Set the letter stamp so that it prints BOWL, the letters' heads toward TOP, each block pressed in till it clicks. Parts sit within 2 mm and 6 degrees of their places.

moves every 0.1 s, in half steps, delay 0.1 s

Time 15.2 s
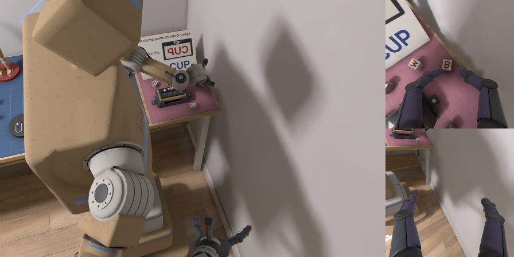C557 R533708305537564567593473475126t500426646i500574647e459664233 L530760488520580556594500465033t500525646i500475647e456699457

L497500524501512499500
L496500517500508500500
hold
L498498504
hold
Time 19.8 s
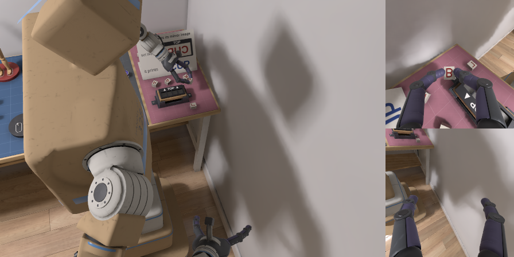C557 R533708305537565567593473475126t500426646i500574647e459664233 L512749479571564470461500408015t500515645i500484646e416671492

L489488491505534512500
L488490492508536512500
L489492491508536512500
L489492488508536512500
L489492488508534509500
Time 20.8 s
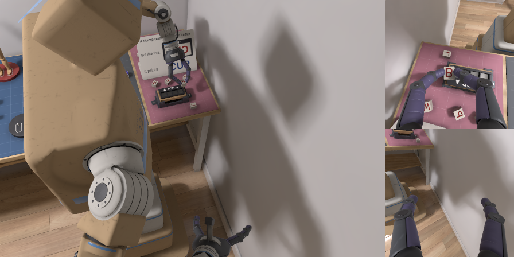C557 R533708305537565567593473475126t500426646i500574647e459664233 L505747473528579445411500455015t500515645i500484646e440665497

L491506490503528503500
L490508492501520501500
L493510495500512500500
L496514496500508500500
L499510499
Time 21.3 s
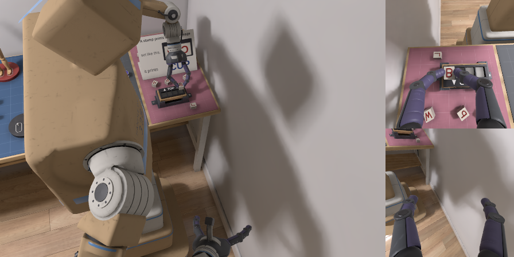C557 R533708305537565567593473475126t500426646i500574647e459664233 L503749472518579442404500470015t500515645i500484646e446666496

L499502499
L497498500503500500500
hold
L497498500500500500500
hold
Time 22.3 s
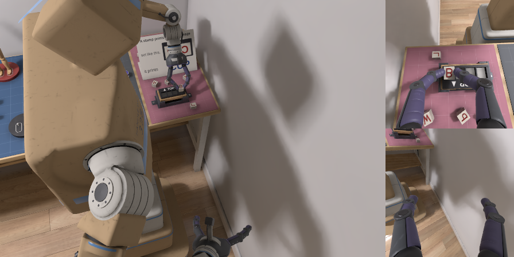C557 R533708305537565567593473475126t500426646i500574647e459664233 L503751471518580442405500470015t500515645i500484646e447667495

L497502500
L499504499
L499504499
L499504499
L499504499
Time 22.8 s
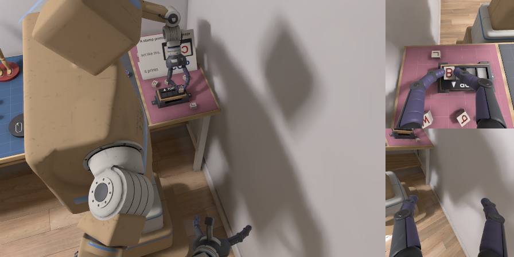C557 R533708305537565567593473475126t500426646i500574647e459664233 L503753471518580442405500469015t500515645i500484646e447668494

L497504500
hold
L499498499
hold
hold
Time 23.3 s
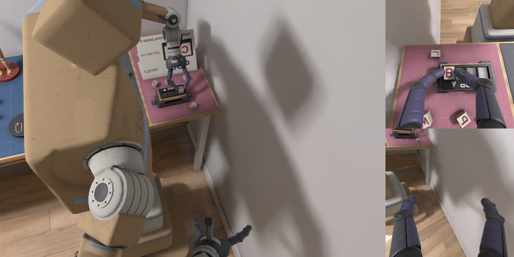C557 R533708305537565567593473475126t500426646i500574647e459664233 L503754471518580442405500469015t500515645i500484646e448668494

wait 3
L497496497
hold
L499498499
hold
hold
L499502499t500466479i500550462
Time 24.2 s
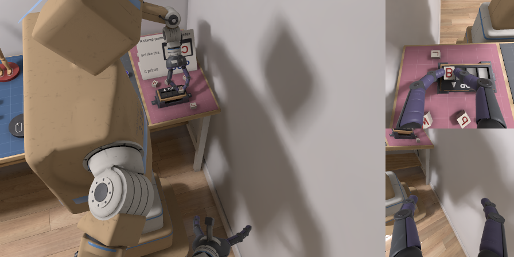C557 R533708305537565567593473475126t500426646i500574647e459664233 L503754470518580442405500469015t500515645i500484646e448668494

L499506499t500464477i500551459
L497510500
L497518500
L497522500
L497526500
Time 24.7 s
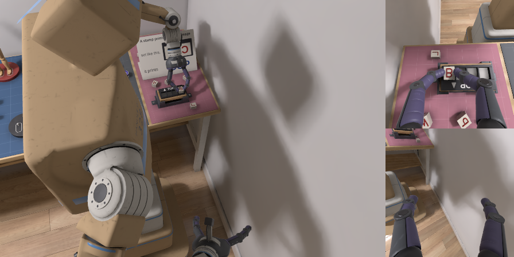C557 R532708305537564567593473475126t500426646i500574647e459664233 L503754470519579442405500469014t500515645i500484645e449669493

L497530500
hold
L497518500
L497506500
L497498500
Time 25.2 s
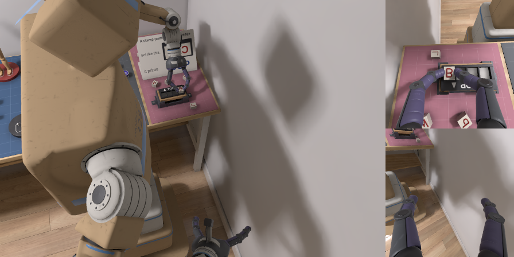C557 R532708305537564567593473475126t500426646i500574647e459664233 L503755470519579442405500470014t500515644i500484645e449669493

L497490500
L497490500
Lt500463476i500550460
L497494497
hold
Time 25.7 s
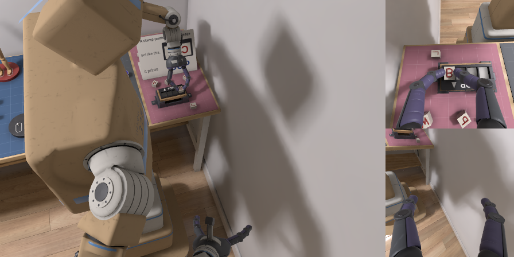C557 R533708305537565567593473475126t500426646i500574647e459664233 L503754470518580442405500469014t500515645i500484645e448669494

hold
hold
L499500499
L499502499t500471484i500542474
Lt500489496i500516494
L497498500t500501500i500499500
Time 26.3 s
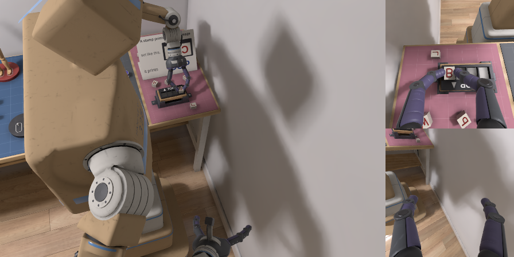C557 R533708305537565567593473475126t500426646i500574647e459664233 L503754470518580442405500469015t500515645i500484645e448669494

Lt500503500i500498500
Lt500505500i500496500
Lt500507500i500494500
Li500494500
Li500496500
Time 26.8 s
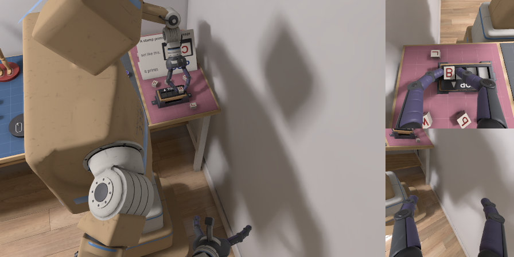C557 R533708305537565567593473475126t500426646i500574647e459664233 L503754470518580442405500469026t500522645i500479646e448669494

Lt500502501
hold
hold
L500494500t500495500i500504500
L500492500
L499494501t500495500i500504500
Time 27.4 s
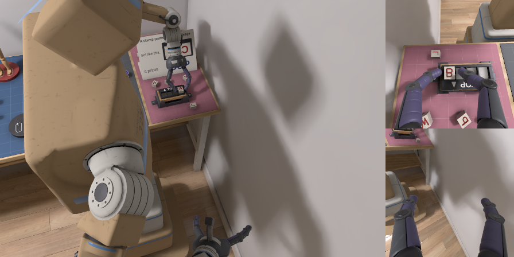C557 R533708305537565567593473475126t500426646i500574647e459664233 L503754470518580442405500469028t500522646i500478646e448669494

Lt500495500i500504500
Lt500495500i500504500
L499496499t500495500i500504500
Lt500501500i500504500
Lt500493497i500510496
Lt500481491i500527487
L497496497t500470484i500539476
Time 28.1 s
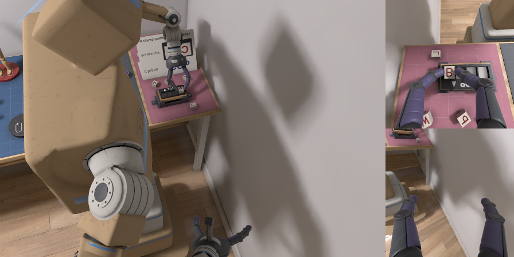C557 R533708305537565567593473475126t500426646i500574647e459664233 L503753471518580442405500469018t500517646i500483646e448668494

L494496497t500470483i500540475
L494496497t500470483i500541474
Lt500473485i500539477
L499498499t500479490i500531484
L499500499t500485494i500523490
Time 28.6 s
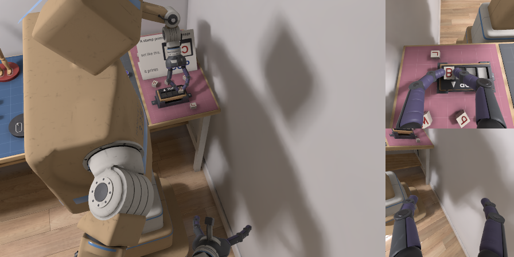C557 R533708305537565567593473475126t500426646i500574647e459664233 L503753470518580442405500469015t500515645i500483646e447668494

L499500499t500487495i500520492
L499500499t500490496i500516494
Lt500496498i500506498
Lt500501500i500499500
Lt500502500i500497500
L497500497t500504500i500496500
Lt500508500i500493500
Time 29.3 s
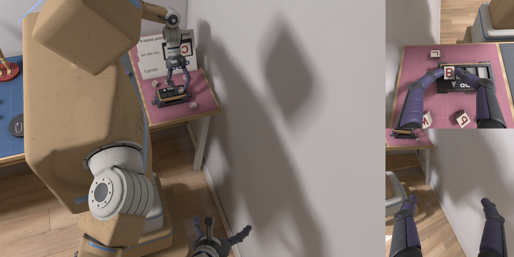C557 R533708305537565567593473475126t500426646i500574647e459664233 L503754470518580442405500469022t500519646i500480646e447669494

hold
Li500497500
hold
hold
L499484501t500502500i500498500
L501468499
